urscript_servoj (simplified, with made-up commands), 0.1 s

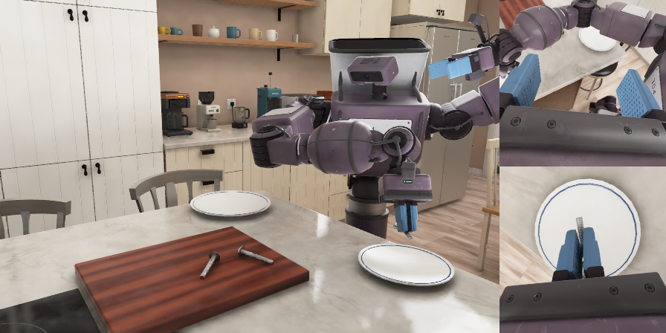R joints 90 35 -60 86 56 -84 -118, 742 1 103, 45 6 -89, 10 -99 -2, 6. L joints 2 122 43 130 4 28 -59, 436 117 418, 17 -94 -31, -98 -17 -2, 94. Torso joints 190. Camera 1564 -174 405, -96 -18 -22, -18 98 0
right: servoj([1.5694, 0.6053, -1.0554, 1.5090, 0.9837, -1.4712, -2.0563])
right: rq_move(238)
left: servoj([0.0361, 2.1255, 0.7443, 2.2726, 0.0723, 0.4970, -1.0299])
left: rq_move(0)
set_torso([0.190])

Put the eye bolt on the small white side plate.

right: servoj([1.5580, 0.6016, -1.0618, 1.5066, 0.9730, -1.4606, -2.0536])
right: rq_move(255)
left: servoj([0.0350, 2.1262, 0.7449, 2.2722, 0.0732, 0.4970, -1.0310])
